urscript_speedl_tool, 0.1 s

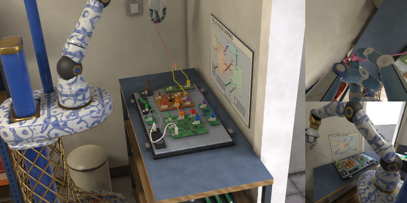R -25 711 2146, -8 92 38, 19 38 -90, 19, tips 0 28 102, 12 2 148, -11 2 148. Base. Camera 1053, -3 49 87, 100 6 0

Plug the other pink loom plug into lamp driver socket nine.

speedl(in_tool([-0.001, 0.016, 0.010, 0.00, 0.00, 0.00]), a=5)
rq_move(248)
set_thumb([0.000, 0.000, 0.000])
set_index([0.000, 0.000, 0.000])
set_middle([0.000, 0.000, 0.000])
set_base([0.000, 0.000, 0.00])
